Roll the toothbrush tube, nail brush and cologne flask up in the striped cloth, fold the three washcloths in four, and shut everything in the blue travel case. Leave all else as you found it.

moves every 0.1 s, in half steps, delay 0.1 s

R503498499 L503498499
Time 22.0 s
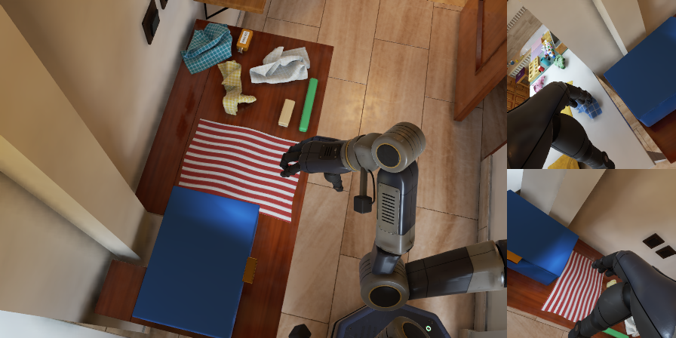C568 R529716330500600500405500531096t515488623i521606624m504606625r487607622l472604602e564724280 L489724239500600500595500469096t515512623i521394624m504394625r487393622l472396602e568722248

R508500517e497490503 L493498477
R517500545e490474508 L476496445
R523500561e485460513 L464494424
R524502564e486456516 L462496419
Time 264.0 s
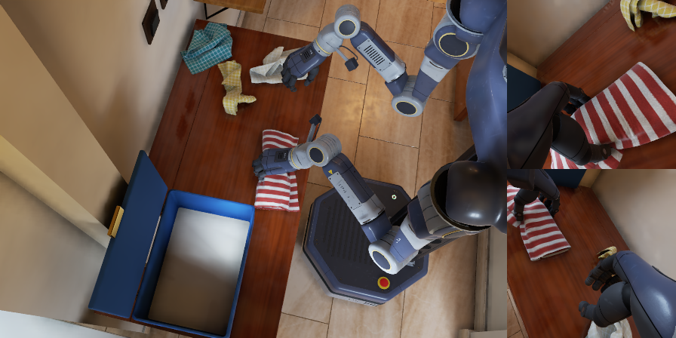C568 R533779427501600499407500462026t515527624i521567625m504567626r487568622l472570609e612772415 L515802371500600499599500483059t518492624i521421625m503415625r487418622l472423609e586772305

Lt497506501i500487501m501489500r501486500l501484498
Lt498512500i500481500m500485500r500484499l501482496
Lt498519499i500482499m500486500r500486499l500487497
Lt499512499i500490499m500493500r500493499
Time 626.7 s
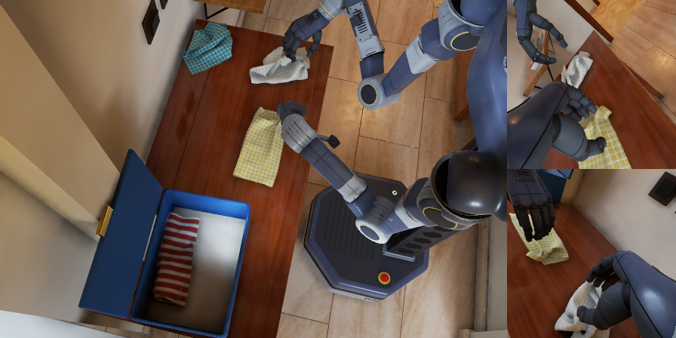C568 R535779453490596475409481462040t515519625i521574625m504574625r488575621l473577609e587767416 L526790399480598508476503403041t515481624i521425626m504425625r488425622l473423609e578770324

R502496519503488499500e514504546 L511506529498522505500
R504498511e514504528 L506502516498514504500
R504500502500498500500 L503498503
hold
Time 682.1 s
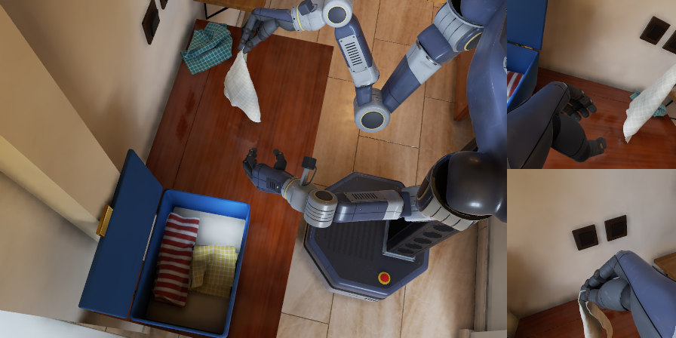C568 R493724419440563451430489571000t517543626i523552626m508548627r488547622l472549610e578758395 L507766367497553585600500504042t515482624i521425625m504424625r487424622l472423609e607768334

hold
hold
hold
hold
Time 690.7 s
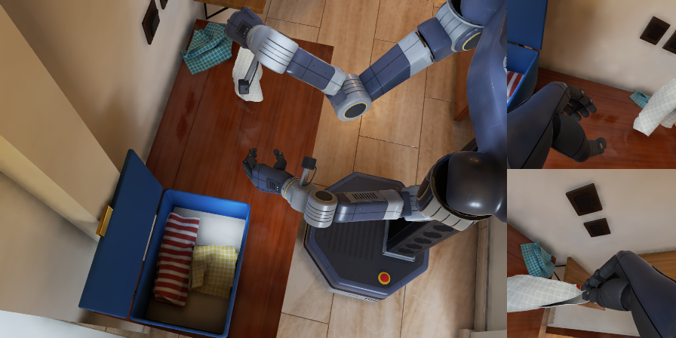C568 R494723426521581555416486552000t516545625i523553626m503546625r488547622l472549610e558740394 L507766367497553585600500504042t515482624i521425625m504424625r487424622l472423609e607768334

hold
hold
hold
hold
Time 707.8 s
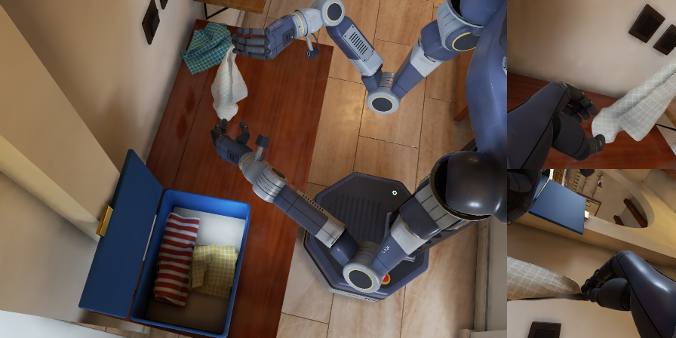C568 R489722417402520510484470406000t514546625i523552626m502547626r488547622l472549610e592769415 L485773391508544589600499491034t515477624i521429625m504429625r487428622l472426609e567765293

hold
hold
hold
L502498501
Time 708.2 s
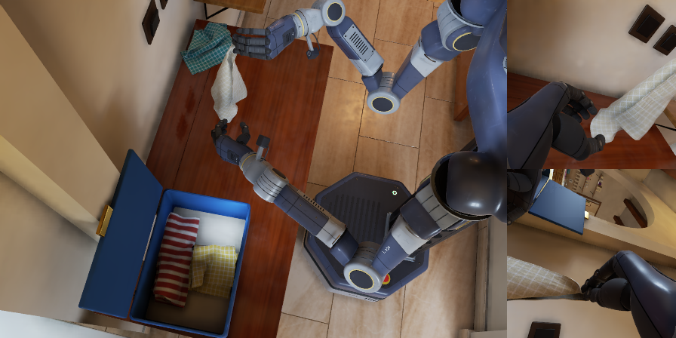C568 R489722417402520510484470406000t514546625i523552626m502547626r488547622l472549610e592769415 L485773391508544589600500492034t515477624i521429625m504429625r487428622l472426609e567765293

hold
hold
hold
hold
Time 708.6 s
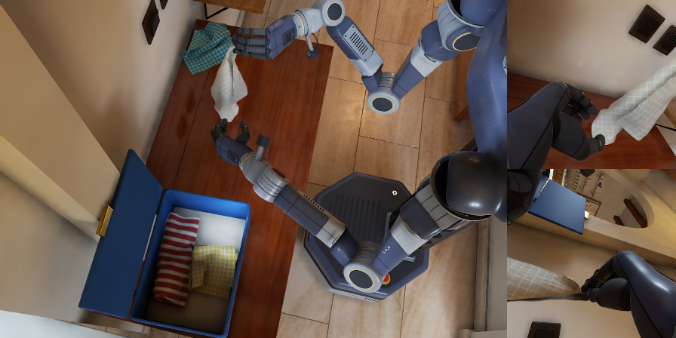C568 R489722417402520510484470406000t514546625i523552626m502547626r488547622l472549610e592769415 L485773391508544589600500492034t515477624i521429625m504429625r487428622l472426609e567765293

hold
hold
hold
hold
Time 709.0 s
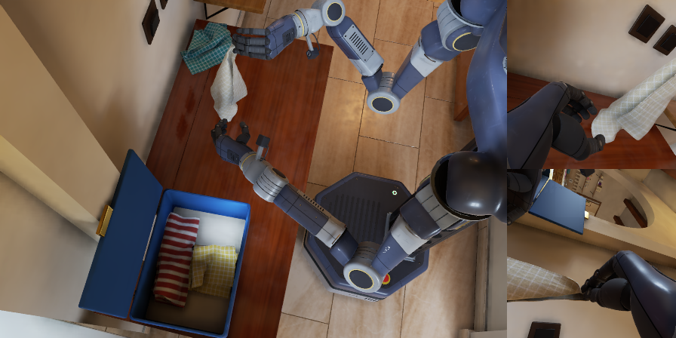C568 R489722417402520510484470406000t514546625i523552626m502547626r488547622l472549610e592769415 L485773391508544589600500492034t515477624i521429625m504429625r487428622l472426609e567765293

hold
hold
hold
hold
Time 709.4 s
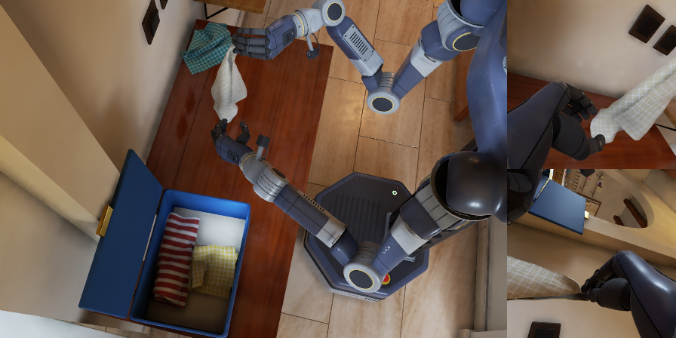C568 R489722417402520510484470406000t514546625i523552626m502547626r488547622l472549610e592769415 L485773391508544589600500492034t515477624i521429625m504429625r487428622l472426609e567765293

hold
hold
hold
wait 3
L507500508500504500500t500503500i500497500m500498500r500497500l500497500
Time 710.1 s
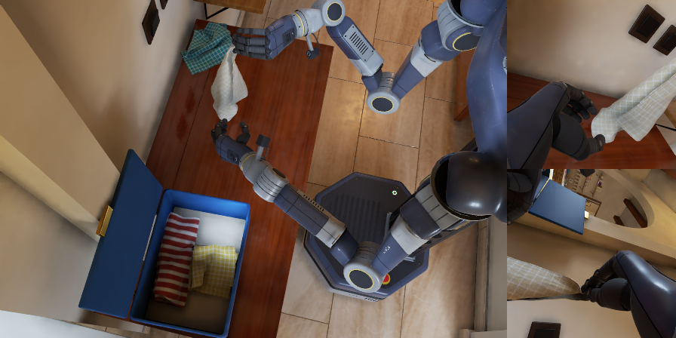C568 R489722417402520510484470406000t514546625i523552626m502547626r488547622l472549610e592769415 L485773391508544589600500492034t515477624i521429625m504429625r487428622l472426609e567765293

L512498517500506500500m500497500
L513498519500506500500
L514498517500506500500e487494499
L514498517500506500500e486494496
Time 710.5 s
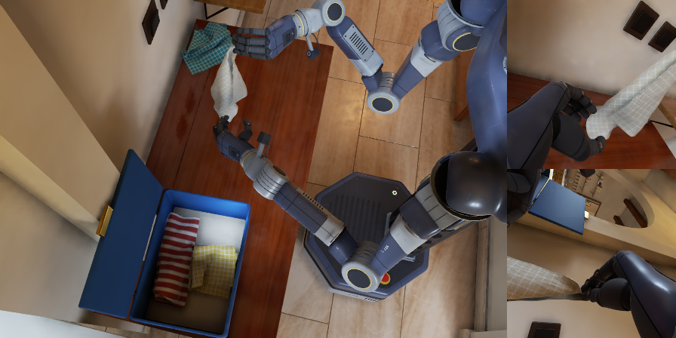C568 R489722417402520510484470406000t514546625i523552626m502547626r488547622l472549610e592769415 L487773394511544589599499488039t515480624i521426625m504426625r487426622l472424609e566764294

L511498518500504500500
L501500516
L491500511500502500500
L485500509
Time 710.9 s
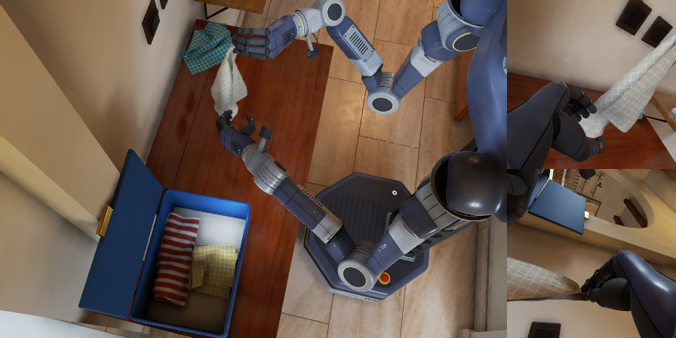C568 R489722417402520510484470406000t514546625i523552626m502547626r488547622l472549610e592769415 L489773397514544589599499485039t515480624i521426625m504426625r487425622l472424609e563764294

L482500510
L486500511
L487498509
L487498509
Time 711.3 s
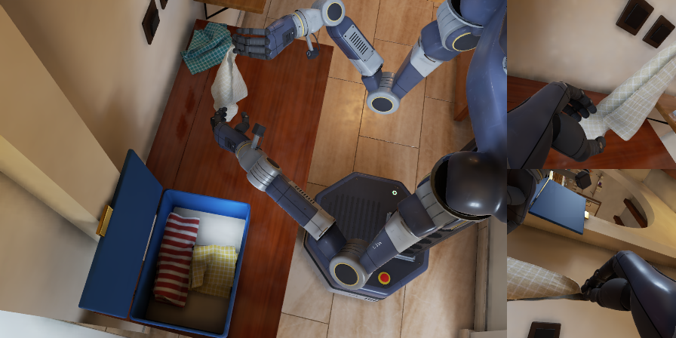C568 R489722417402520510484470406000t514546625i523552626m502547626r488547622l472549610e592769415 L485774400515544589599499484039t515480624i521426625m504426625r487425622l472424609e558761295

L487498509
L491500505
hold
hold
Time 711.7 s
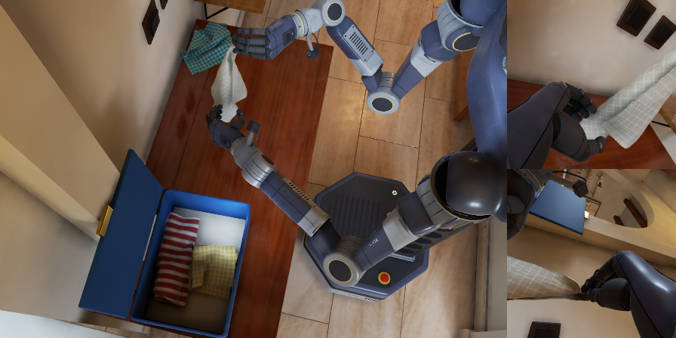C568 R489722417402520510484470406000t514546625i523552626m502547626r488547622l472549610e592769415 L482774402515544589599499484039t515480624i521426625m504426625r487425622l472424609e555760296

hold
L508496501
L516496503
L519496502
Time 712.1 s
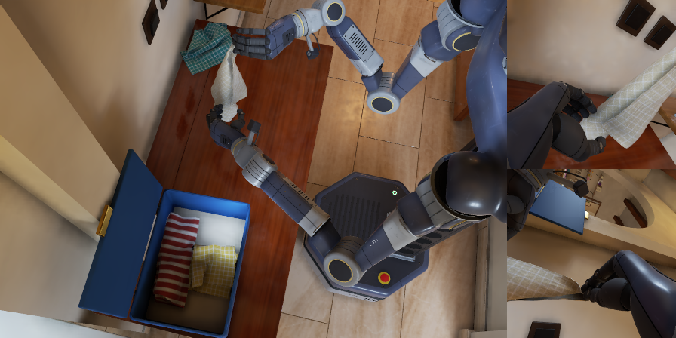C568 R489722417402520510484470406000t514546625i523552626m502547626r488547622l472549610e592769415 L483773402514544589599499484039t515480624i521426625m504426625r487425622l472424609e555760296

L518496504
L512496508
L508498512
L505500513
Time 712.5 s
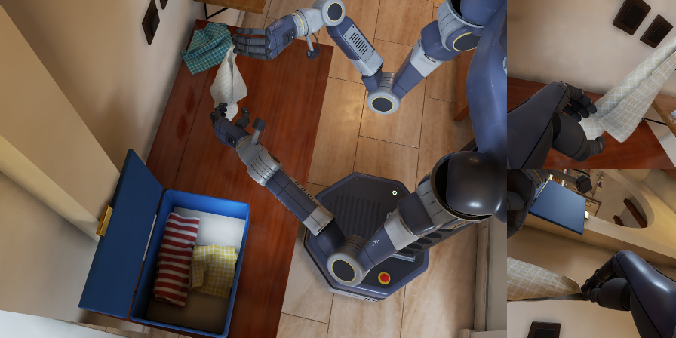C568 R489722417402520510484470406000t514546625i523552626m502547626r488547622l472549610e592769415 L486773403514544589599499484039t515480624i521426625m504426625r487425622l472424609e557761296

L503500512
L502498514
L504498515
L505498513
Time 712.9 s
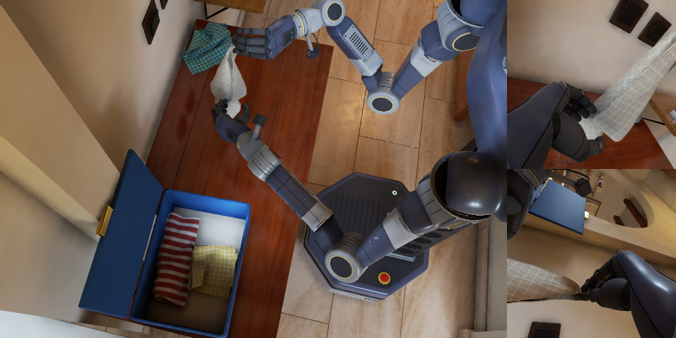C568 R489722417402520510484470406000t514546625i523552626m502547626r488547622l472549610e592769415 L486773406515544589599499484039t515480624i521426625m504426625r487425622l472424609e556761298

L506498511
L504498506
hold
hold
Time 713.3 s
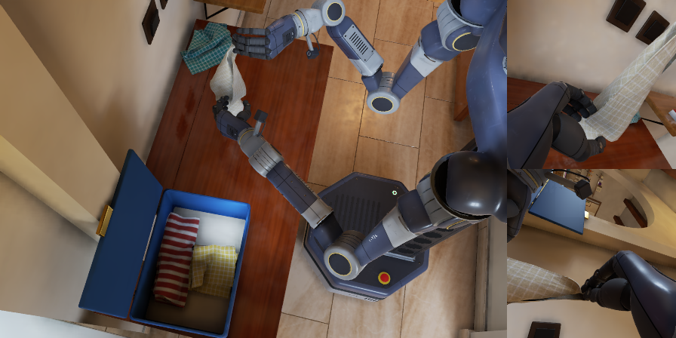C568 R489722417402520510484470406000t514546625i523552626m502547626r488547622l472549610e592769415 L487773408514544589599499484039t515480624i521426625m504426625r487425622l472424609e556761300

hold
hold
L504498506
L505498509
L507498510
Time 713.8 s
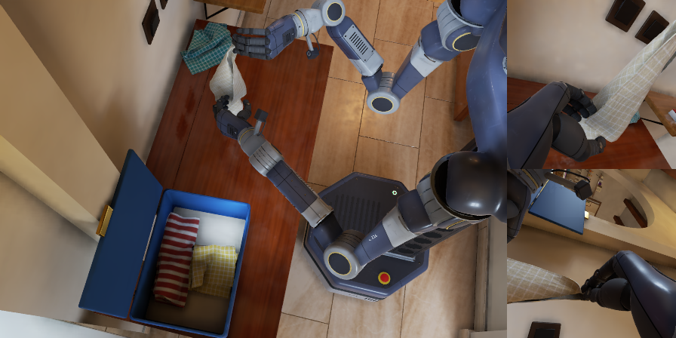C568 R489722417402520510484470406000t514546625i523552626m502547626r488547622l472549610e592769415 L487773409515544589599499484039t515480624i521426625m504426625r487425622l472424609e556761300

L507498510
hold
hold
hold
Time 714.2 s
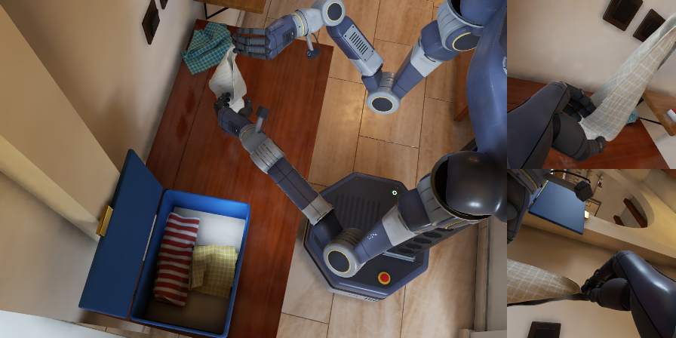C568 R489722417402520510484470406000t514546625i523552626m502547626r488547622l472549610e592769415 L487773411515544589599499484039t515480624i521426625m504426625r487425622l472424609e556762301

hold
hold
hold
hold
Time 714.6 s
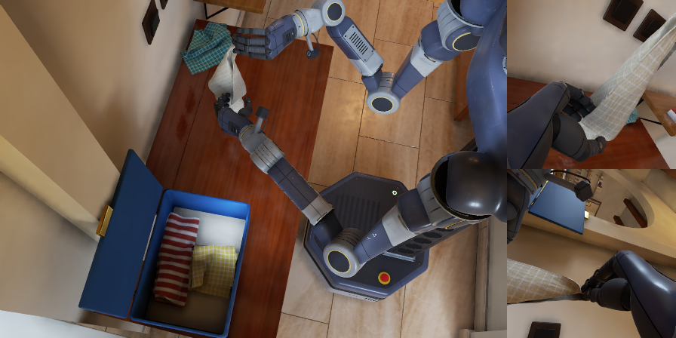C568 R489722417402520510484470406000t514546625i523552626m502547626r488547622l472549610e592769415 L487773411514544589599499484039t515480624i521426625m504426625r487425622l472424609e556762301

hold
hold
hold
hold
